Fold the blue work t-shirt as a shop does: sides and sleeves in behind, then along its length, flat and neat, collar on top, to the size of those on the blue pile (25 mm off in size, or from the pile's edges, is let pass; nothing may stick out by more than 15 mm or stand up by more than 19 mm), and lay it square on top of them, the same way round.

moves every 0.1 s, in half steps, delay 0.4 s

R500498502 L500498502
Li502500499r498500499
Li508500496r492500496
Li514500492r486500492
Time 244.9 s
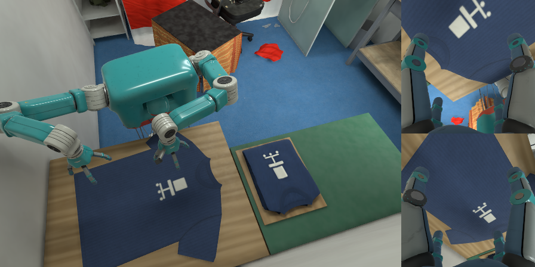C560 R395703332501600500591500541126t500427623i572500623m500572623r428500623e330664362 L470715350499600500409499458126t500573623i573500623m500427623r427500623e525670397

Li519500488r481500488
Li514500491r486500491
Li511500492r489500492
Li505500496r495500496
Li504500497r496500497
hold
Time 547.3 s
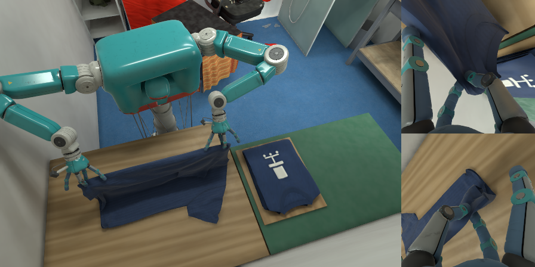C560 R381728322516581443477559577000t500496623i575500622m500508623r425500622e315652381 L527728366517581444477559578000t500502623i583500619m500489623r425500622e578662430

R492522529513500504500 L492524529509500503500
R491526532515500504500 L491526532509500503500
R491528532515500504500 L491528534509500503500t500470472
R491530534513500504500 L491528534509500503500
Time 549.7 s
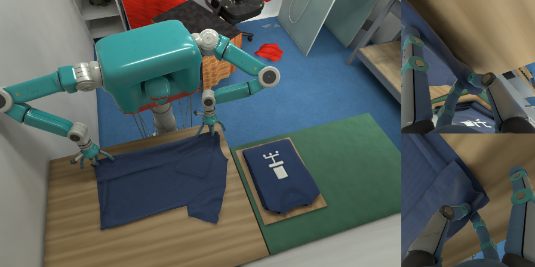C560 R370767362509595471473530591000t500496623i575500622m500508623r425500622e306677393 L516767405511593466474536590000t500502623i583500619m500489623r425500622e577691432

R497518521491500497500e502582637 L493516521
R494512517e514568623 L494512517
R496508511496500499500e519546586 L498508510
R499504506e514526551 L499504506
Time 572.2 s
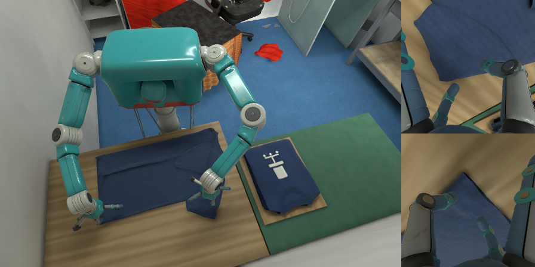C560 R387769300500600501472499596043t500471623i593500612m500528623r405500610e360707367 L511761317500600500471500596044t500529623i596500608m500471623r404500609e551680372

R502508502 L504528475
R502506500 L503526479
R500506500498500500500 L502520486498500498500
L501514492
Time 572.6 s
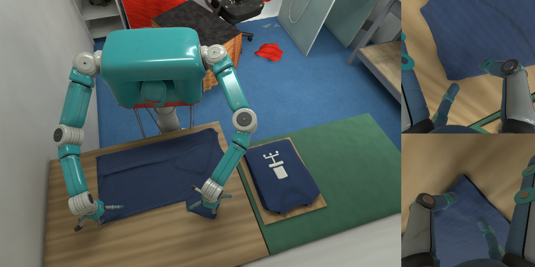C560 R387772300500600501472499596043t500471623i593500612m500528623r405500610e361708367 L512767309500600501471499596044t500529623i596500608m500471623r404500609e542687369

R498500502 L501508496
hold
L500498500
hold
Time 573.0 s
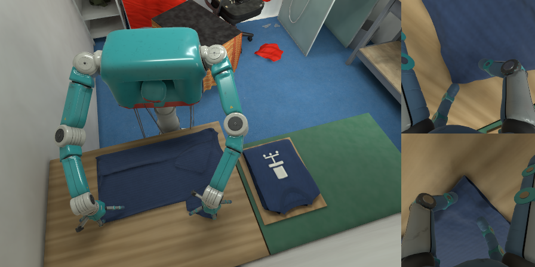C560 R387774300500600500472500596043t500471623i593500612m500528623r405500610e362708367 L513772305500600500471500596044t500529623i596500608m500471623r404500609e536691369

hold
hold
hold
R500502502 L500502502
R500512502 L500514502
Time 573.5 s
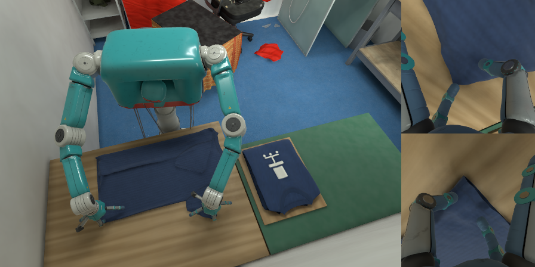C560 R387774300500600500472500596043t500471623i593500612m500528623r405500610e362708367 L513773305500600500471500596044t500529623i596500608m500471623r404500609e534692369

R499518504 L500522500
R499520504 L498524500
R501516504 L498518502
R500508502 L500510502
R500502502 L500504502
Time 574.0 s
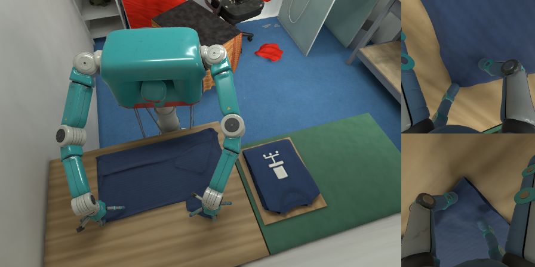C560 R387776300500600500472500596043t500471623i593500612m500528623r405500610e363709367 L513775305500600500471500596044t500529623i596500608m500471623r404500609e533693369

R500502502 L500504502
R500504502 L500504502
R500504500
hold
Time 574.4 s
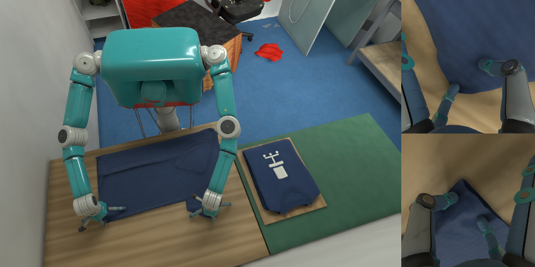C560 R387779301500600500472500596043t500472623i593500612m500528623r405500610e364710367 L513779305500600500471500596044t500529623i596500608m500472623r404500609e529697369

Lt500499501
Rm500500501
hold
hold
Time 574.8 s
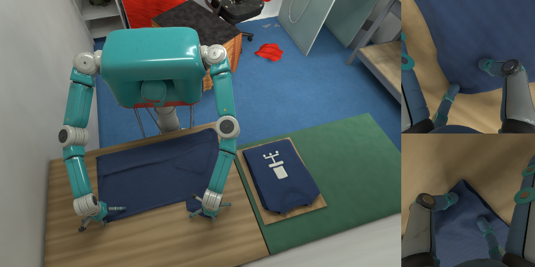C560 R387780300500600500472500596043t500472623i593500612m500529623r405500610e365710367 L513779305500600500471500596043t500529623i596500608m500472623r404500609e528697369

hold
R499504504t500504500m500495500 L500504502t500494500m500505500
R499504506 L499504506
R497504509t500505500 L499504508t500494500m500505500
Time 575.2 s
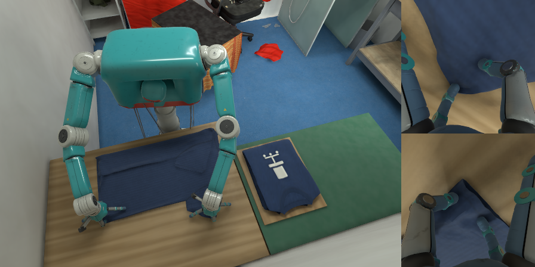C560 R387780300500600500472500596043t500472623i593500612m500529623r405500610e365710367 L513779305500600500471500596043t500528623i596500608m500471623r404500609e528697369

R497504509t500505500m500496500 L499504508t500494500m500505500
R497504509m500496500 L499504508t500495500m500505500
R498504510t500504500 L499504508t500495500m500505500
R498504510t500504500m500497501 L499504508t500495500m500505500
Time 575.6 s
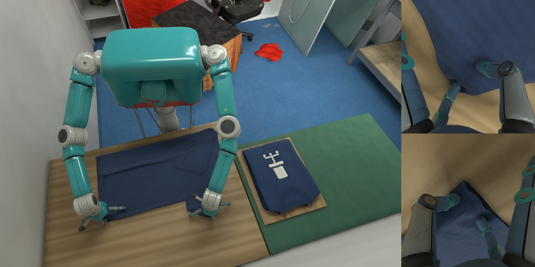C560 R387780301500600500472500596036t500475623i593500612m500525623r405500610e364710368 L512779305500600500471500596035t500524623i596500608m500475623r404500609e529697369

R495504509t500504500m500497501 L500504510t500495500m500505500
R495504509t500504500m500497501 L500504510t500495500m500504500
R498504510t500504501m500497501 L500502510t500496500m500504500
R498504510t500504501m500497501 L499504508t500496500m500504500
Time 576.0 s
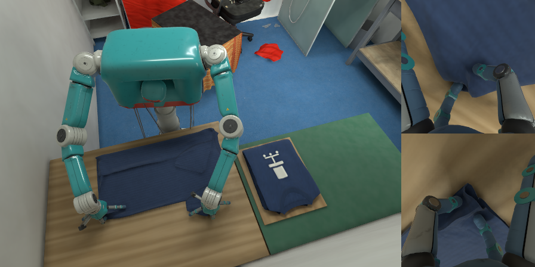C560 R387780302500600499472500596027t500480623i593500612m500520622r405500610e362711369 L512779306500600500471500596024t500517623i596500608m500480623r404500609e532696369

R496504511t500504500m500497501 L499504508t500496500m500504500
R496506511502500500500t500505500m500496501 L500502510t500496501m500504501
R496506511t500505500m500496501 L500504510t500497501m500504501
Rt500504500m500496500 L499504508t500496500m500504500
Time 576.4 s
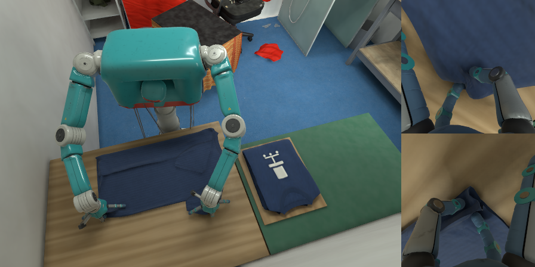C560 R386780303500600499472501596016t500485623i593500612m500515623r405500610e360712370 L512779308500600500471500596012t500511623i596500608m500485623r404500609e534695370

R497504507t500505500m500496500 Lt500495500m500505500
Rt500505500m500496500 Lt500495500m500501500
Rt500500499m500495500 Lt500499499m500503499
Rt500499499m500496500 L501504504t500486491i498500502m500522487r502500502
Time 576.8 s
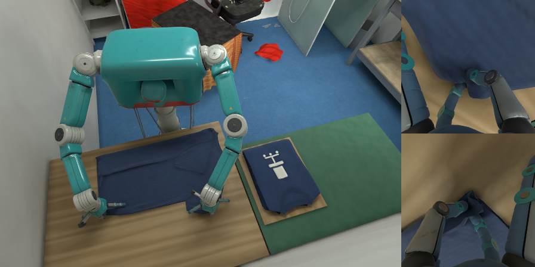C560 R386779305500600499472501596005t500491623i593500612m500510623r405500610e358712371 L511779309500600499471501596003t500506623i596500608m500489623r404500609e536695370

Rt500515491i502500498m500482488r500500499 Lt500475480i495500504m500536470r504500504
Rt500527482i499500500m500469472r502500502 Lt500469471m500542456r505500504
Rt500534472i497500502m500462457r505500504 Li495500504r505500504
Ri496500503r506500504 Li495500504m500541457r505500504
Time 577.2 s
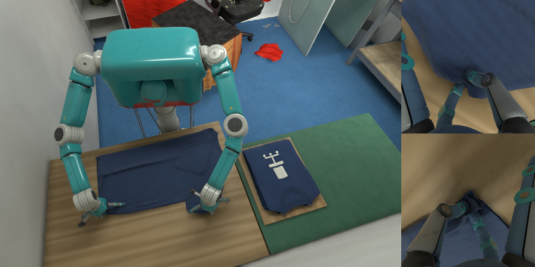C560 R386779305500600500472500596003t500491624i593500612m500508624r405500610e358712371 L511779309500600499471501596002t500504624i596500609m500489624r404500609e536695370

Ri497500502r506500504 Lt500470472i495500504r505500504
R499504504r506500504 Li494500504r506500504
Ri499500500r506500504 Li494500504
Rr506500503 Li494500503r504500502
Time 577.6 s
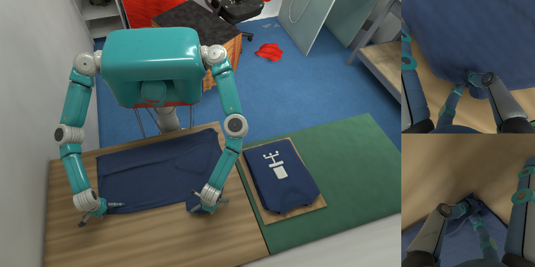C560 R386779305500600500472500596001t500493623i588500615m500507623r409500613e358713371 L511779309500600499471501596000t500503623i591500613m500491623r409500613e537695370

Rr506500503 Li495500503r504500503
Rr505500503 Li496500502r505500503
Rr505500503 Li495500502r504500502
Lr500500499
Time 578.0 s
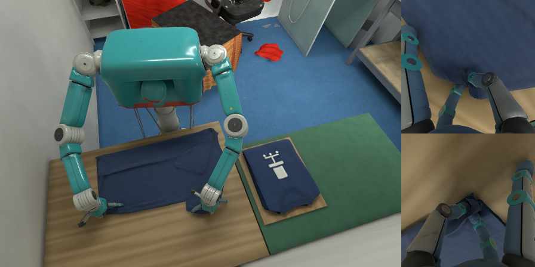C560 R386779305500600500472500596000t500493623i582500620m500507623r417500618e358713371 L511779309500600499471501596000t500503622i583500618m500491623r416500618e537695370

Rr502500501 Li496500502r501500500
Lr503500501
Lr505500502
hold
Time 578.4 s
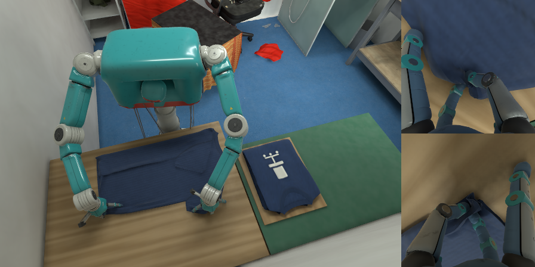C560 R386779305500600500472500596000t500493623i581500620m500507623r422500621e358713371 L511779309500600499471501596000t500503622i578500621m500491623r421500620e537695370

Rr501500500
hold
hold
Rr501500500 L499500504
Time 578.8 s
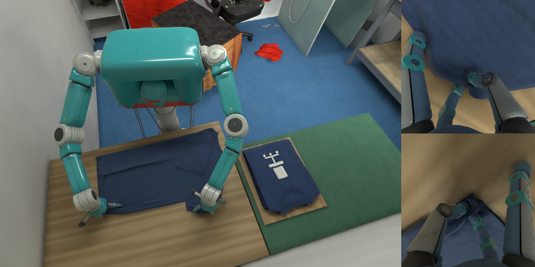C560 R386779305500600500472500596000t500493623i581500620m500507623r423500621e358713371 L511779309500600499471501596000t500503622i576500622m500491623r423500621e537695370

R499502504 L499498504
R499500504500500500500 L499496506
R499498504 L499490508
R497496505 L499484508
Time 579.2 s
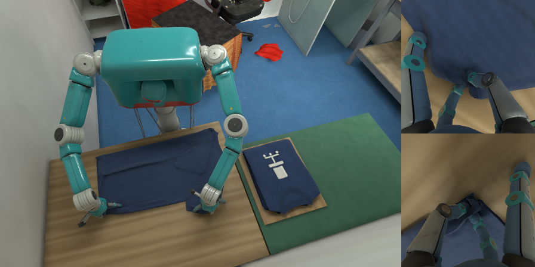C560 R386779305500600500472500596000t500493623i581500620m500507623r424500621e358713371 L511779309500600499471501596000t500503622i575500622m500491623r425500621e537695370

R497492505498500500500 L498482510
R499488504498500498500 L496478513
R499486506498500498500 L498476514
R499484506 L498474516502502502500
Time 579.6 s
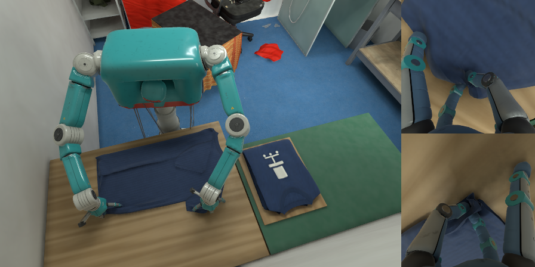C560 R386779305500600500472500596000t500493623i581500620m500507623r424500621e357713371 L511778310500600500471500596000t500503622i575500622m500491623r425500622e538694370

R499482506498500500500 L497472519
R499482506496498499500 L495468521
R497482507 L496466525
R497480509498500498500 L494464529
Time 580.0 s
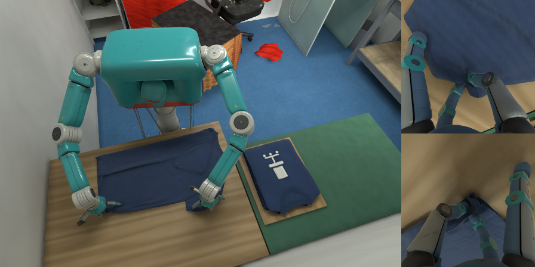C560 R385777306500600498472502596000t500493623i581500620m500507623r424500621e354713372 L510773313500600500472500596000t500503622i575500622m500491623r425500622e543690370

R498482510496500499500 L493466531
R496482511494500499500 L493466531
R495482509493500497500 L491466534498500500500
R498484510493500497500 L491466536496500499500
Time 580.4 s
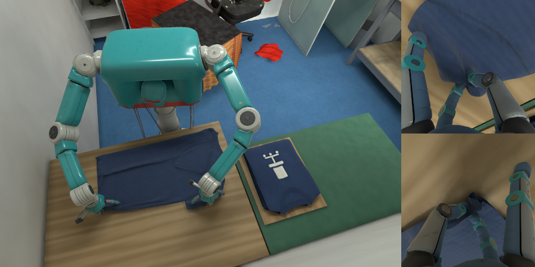C560 R385774307501600496471504596000t500493623i581500620m500507623r424500621e352712373 L509767317500600500472500596000t500503623i575500622m500491623r425500622e547686371

R498484512491500497500 L491466538494500499500
R496482513490500498500 L492466540492500499500
R496484515491500497500 L490466540491500497500
R496486515491500497500 L490468540493498497500
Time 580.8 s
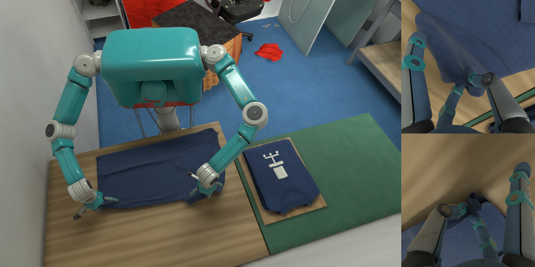C560 R384770309503600492471509595000t500493623i581500620m500507623r424500621e347713376 L507760324500600499472501596000t500503623i575500622m500491623r425500622e553680373

R496486515491500495500 L490470542493498497500
R496486515489500496500 L490474544493500497500
R496488515490500498500 L490478544494500499500
R496492513491500497500 L488484542492500499500
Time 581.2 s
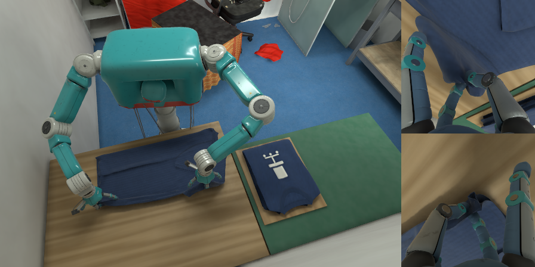C560 R383767311504599485472516595000t500493623i581500620m500507623r424500621e342713379 L505753332502600492472508596000t500503622i575500622m500491623r425500622e559674375

R496496513491500497500 L490488540491500497500
R498498512490500498500 L488494542491500497500
R496498513490500498500 L488500542490500498500
R498500512489500496500 L488506542490500498500
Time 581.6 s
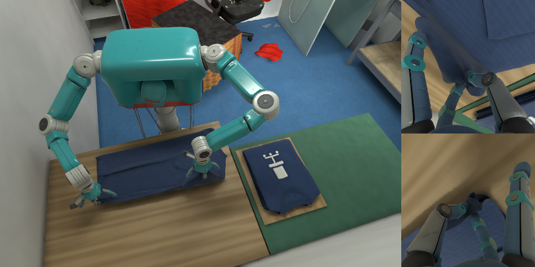C560 R383765314507597477472524593000t500493623i581500620m500507623r424500621e336714384 L503748341503599487472514595000t500503622i575500622m500491623r425500622e562670377

R498502512489500496500 L488510542490500498500
R498504510490498498500 L488514544489500496500
R498504510490498498500 L488518544489502496500e484518490
R498506510489500496500 L488520540489502496500e482520489
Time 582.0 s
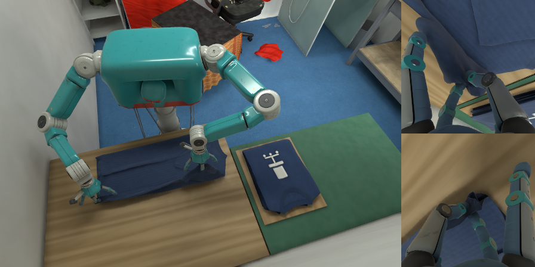C560 R382765316509595470473531591000t500493623i581500620m500507623r424500621e333715388 L501748349506598479472522594000t500503622i575500622m500491623r425500622e563669378

R497504509489500496500 L488520540490500498500
R498506510490500498500 L488520540490500498500
R500506510490500498500 L490520538490500498500
R499506508491500497500 L489520536490500498500
